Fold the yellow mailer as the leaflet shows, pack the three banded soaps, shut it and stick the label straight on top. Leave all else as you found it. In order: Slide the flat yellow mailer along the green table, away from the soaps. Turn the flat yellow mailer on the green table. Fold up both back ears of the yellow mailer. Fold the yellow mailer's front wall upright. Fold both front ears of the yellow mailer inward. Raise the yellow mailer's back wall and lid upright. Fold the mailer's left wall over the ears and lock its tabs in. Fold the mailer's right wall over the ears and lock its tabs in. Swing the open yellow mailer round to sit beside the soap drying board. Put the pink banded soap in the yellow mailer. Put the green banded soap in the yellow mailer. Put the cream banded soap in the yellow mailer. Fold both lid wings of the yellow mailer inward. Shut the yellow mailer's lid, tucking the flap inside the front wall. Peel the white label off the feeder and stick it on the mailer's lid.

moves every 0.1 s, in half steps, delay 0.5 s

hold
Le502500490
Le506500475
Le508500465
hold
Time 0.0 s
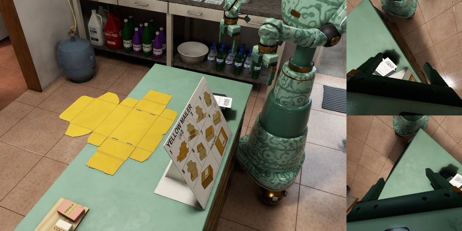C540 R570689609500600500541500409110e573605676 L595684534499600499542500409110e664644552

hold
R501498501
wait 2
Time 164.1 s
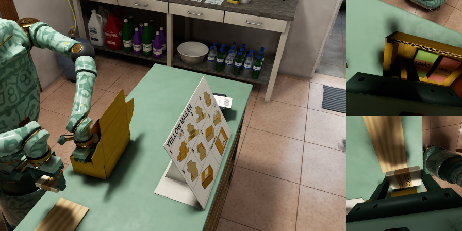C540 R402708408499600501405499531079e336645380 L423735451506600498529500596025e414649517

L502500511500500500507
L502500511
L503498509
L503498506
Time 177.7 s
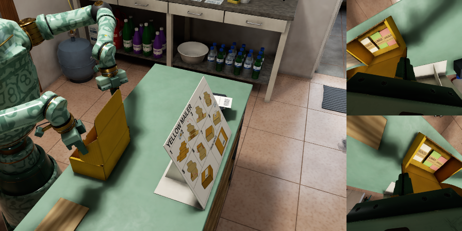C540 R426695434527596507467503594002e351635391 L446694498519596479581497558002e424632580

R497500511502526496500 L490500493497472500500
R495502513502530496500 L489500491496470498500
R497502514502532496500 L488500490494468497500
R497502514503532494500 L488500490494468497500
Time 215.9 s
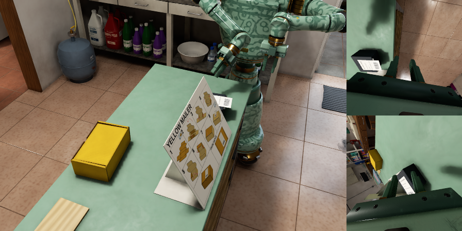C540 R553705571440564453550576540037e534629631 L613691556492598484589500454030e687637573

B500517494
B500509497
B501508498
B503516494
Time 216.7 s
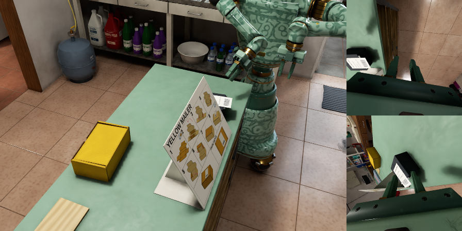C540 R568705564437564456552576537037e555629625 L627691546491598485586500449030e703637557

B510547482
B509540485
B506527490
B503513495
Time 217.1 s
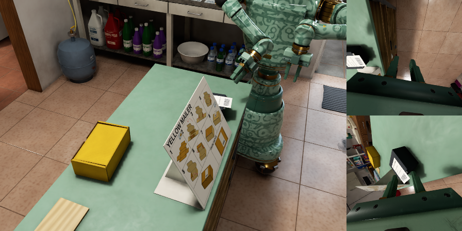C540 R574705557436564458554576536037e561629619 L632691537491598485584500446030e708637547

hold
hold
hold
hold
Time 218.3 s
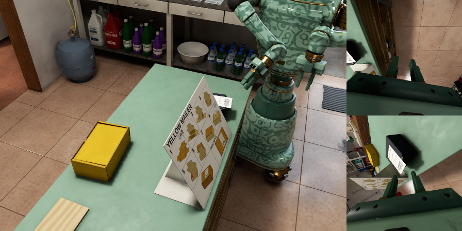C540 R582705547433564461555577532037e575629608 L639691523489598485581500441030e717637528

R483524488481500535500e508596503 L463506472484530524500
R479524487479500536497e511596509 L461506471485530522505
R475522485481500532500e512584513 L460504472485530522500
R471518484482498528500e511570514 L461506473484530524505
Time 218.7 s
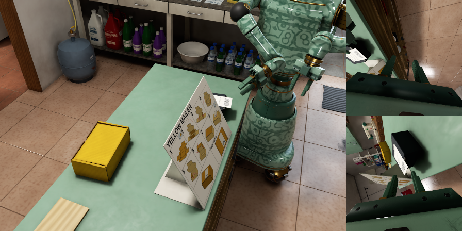C540 R578711544420540455535592520037e579641604 L631692517471594480566504425045e719643527

R461510479490498518500e500544514 L463504475484530524500
R455506476e490524512 L465504475485528522500
R468500483e488508508 L478502485491518514500
hold
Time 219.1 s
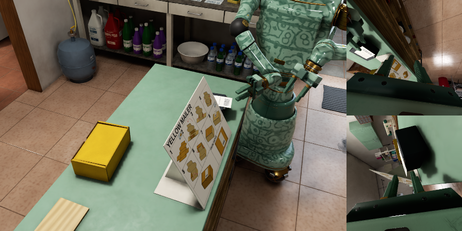C540 R574717542413512452511599506034e581660605 L623694511453586479547504412055e721650528

L499496501499502501500
R500498500500500500467
hold
hold
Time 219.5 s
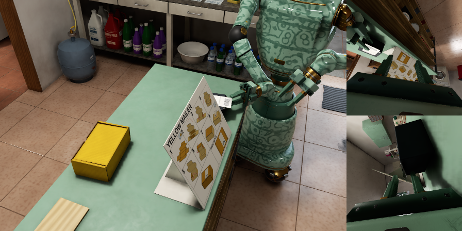C540 R566719537413500451500600500034e582671607 L615695506437575482528501404060e721657528

hold
hold
hold
hold
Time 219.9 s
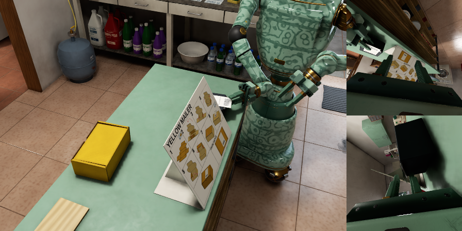C540 R566719537413500451500600500010e581671608 L615695505436574483526500403060e721657529

R501476501e480496508
R500450503e466484510
R501430501
R500426503
R504430507500496500500 L501500501
R508440514499492501500
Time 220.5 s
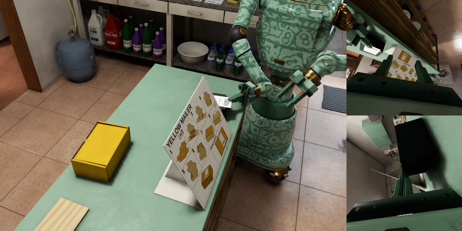C540 R565719537413500451500600500000e581671608 L615695505436574483526500403060e721657529

R509460516499482501500e466462513
R512480513499472501500 L500498503500498500497
R515490513500466500500 L494498508503494494500
R517494515500464500500 L487496515506488492500
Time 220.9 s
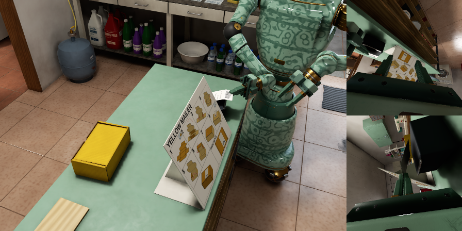C540 R566706537413500451500600500000e574666610 L615695506435574483526500403060e721658529

R516496517500464500500 L481494518509484489500
R519498520500462500500e465472527 L482494519509484489496
R521498522500462500500e462480533 L484494518507484487500
R521498522500464500500e464482534 L482494519507484487497
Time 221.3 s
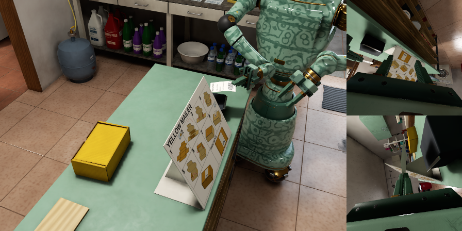C540 R568697540420500440500600500000e566658613 L615695506436574482527500404057e721657529

R522500523500464500500e468482533 L482494519509484489500
R522498523500464500500e469482534 L484494521509484489500
R520498525500462500500e469476534 L485496519510484488500
R520498525500462500500e472476535 L484494521509484486495
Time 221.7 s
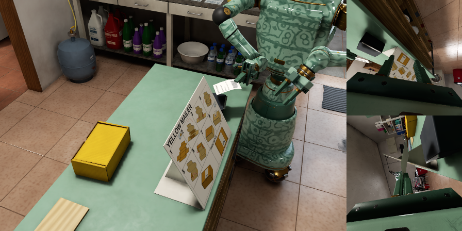C540 R572697543439500421500600500000e559650617 L612694509443580481536503407053e715655528

R522500526500462500500e475480535 L484494521507486487500
R523498525500462500500e478480535 L484492521509486489500
R525498526500464500500e479482533 L485494519509484489500
R525498526500464500500e475492543 L485494519507484487495
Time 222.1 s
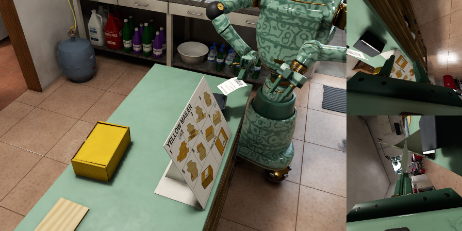C540 R576696548462500408500600500000e552647624 L608693513452585479547505412050e706651527

R523498528499462499500e470502553 L482494519507484487500
R519498526500464500500e473500550 L482494519509484489500
R511500517500476500500e483500532 L484494521509484489500
L484494521509486489495
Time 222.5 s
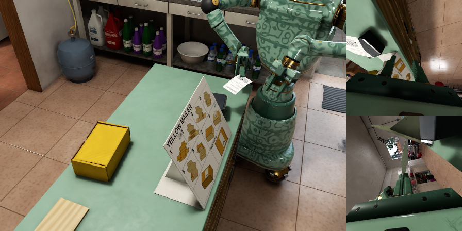C540 R581696553488500401500600500000e546642632 L605692517463591480557506418045e697647528

L484492521509486489500
L485494522507484487500
L485494522507484487500
L484494521509484489495
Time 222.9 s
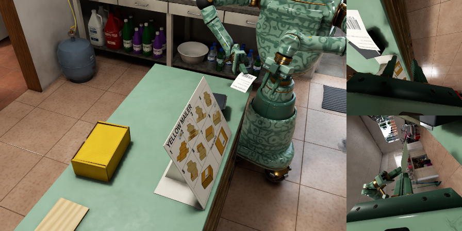C540 R586696559514500401501600500000e541641642 L601691521473595482567505426040e688643530

L484494521509484489500
L485494519509486489500
L491494514504492493500
hold
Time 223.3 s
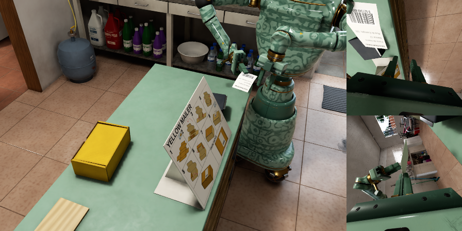C540 R586696559518500402501600500000e540641643 L598690525483598486576503435035e679639533

hold
hold
hold
hold
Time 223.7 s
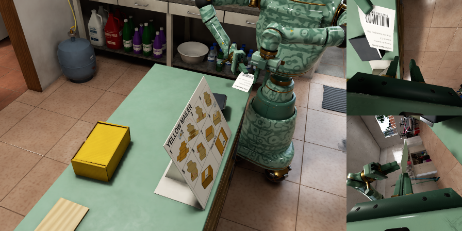C540 R586696559518500402501600500000e540641643 L594689529493599491583501444030e670636538

L501500499
hold
hold
hold
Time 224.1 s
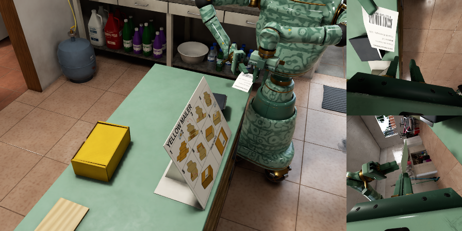C540 R586696559518500402501600500000e540641643 L594689530494599491583500445030e669636539

L501500501 B500499501
B500493502
B499485505
B499476508
B498468510
B498461512
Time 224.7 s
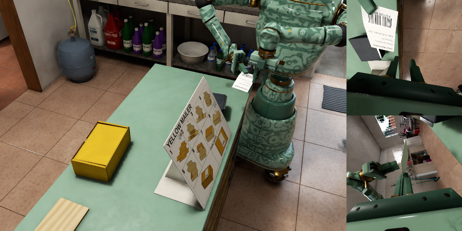C540 R586696559518500402501600500000e540641643 L594689529494599491583500445030e669636539

B498456515
B498451516
B498447517
B498445518
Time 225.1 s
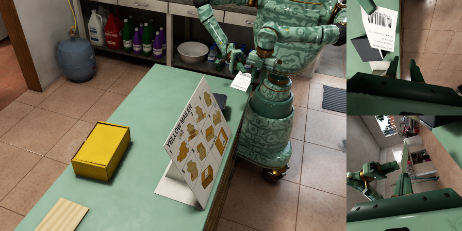C540 R583696561520500402500600500000e536641645 L591689532494599491584500446030e666636542

B497443518
R501500501 B497443518
B498445518
B498449517
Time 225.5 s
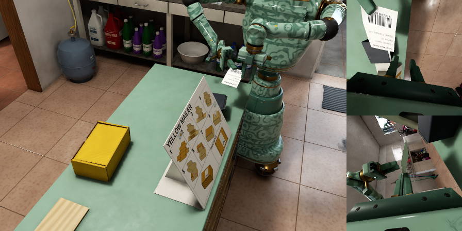C540 R573696569524500403500600500000e522641651 L582689540494599491586500449030e656636554

B498452515
R503498500 B498457514
B498464512
B498471509
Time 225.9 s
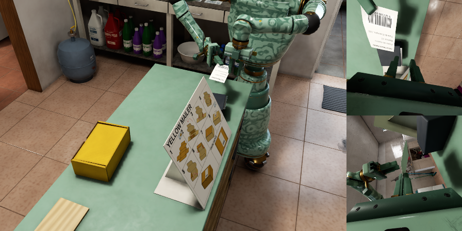C540 R558696579529500404501600500000e503641657 L569689550495599490589500454030e643636568

B499479507
B499487504
B500494502
B500495502
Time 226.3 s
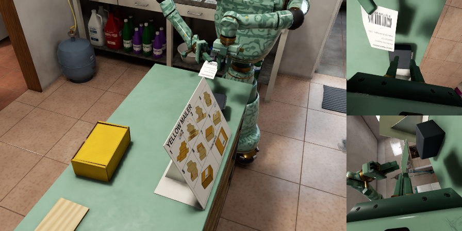C540 R545696586533500406501600500000e487641662 L557689558496599490591500458030e631636579

B499491505
B498485509
B497479513
B496473516
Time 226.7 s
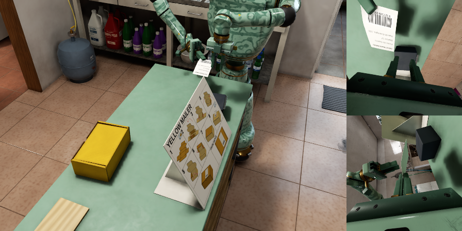C540 R539696590535500406501600500000e480641664 L552689562496599490592500460030e625636584

B496467519
B496462521
B496458524
B495454527
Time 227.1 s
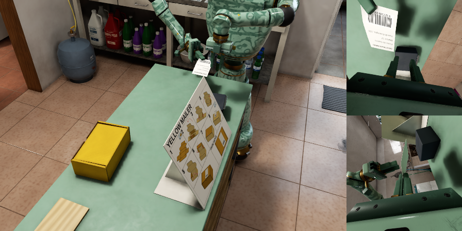C540 R538696590537500407500600500000e477641664 L551689563496599490592500462030e623636586

B494450529
B494447530
B494445531
B494443532
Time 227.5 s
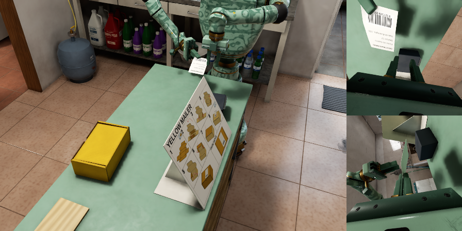C540 R532696594542500409500600500000e467641665 L547689567496599490594500467030e617636595

B495443533
B495442533
B494443532
B494445532
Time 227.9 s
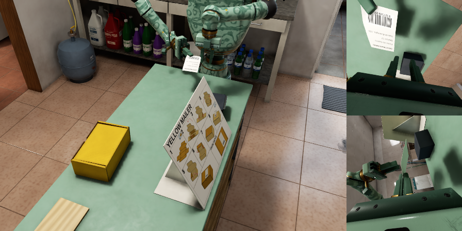C540 R523696599549500413500600500000e452641664 L540689574497599489597500474030e608636607

B494447531
B494449529
B495452527
B496457524
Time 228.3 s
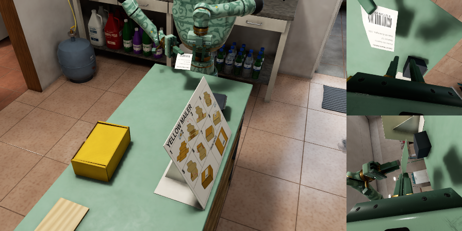C540 R512696604557500418501600500000e435641662 L531689580498599489599500484030e596636619

B496461522
B496466520
B496471517
B497477513
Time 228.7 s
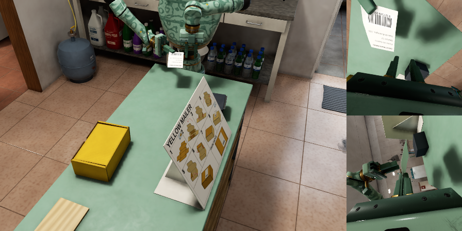C540 R501696608564500424500600500000e419641658 L522689585499599489600500493030e583636631

B498483510
B499489506
B499494503
B500495505
